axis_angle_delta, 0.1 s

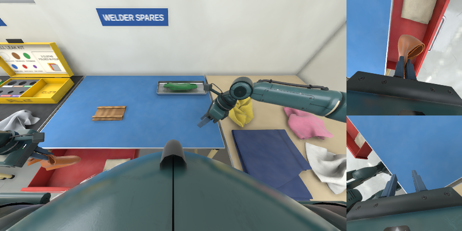R 410 -131 910, 1 43 -90, 86 -46 -21, 40. L 261 490 887, 6 0 -100, -100 1 -6, 5. Base. Head 0 52. Camera 105 0 1336, 62 0 -78, 0 -100 0

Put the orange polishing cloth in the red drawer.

right position: 0.0 0.0 0.0; rotation: -0.60 -0.42 0.68 0.1
left position: -0.2 0.4 -3.1; rotation: 0.00 -1.00 0.08 3.0; gripper: 0.6
base: 0.0 0.0 0.0
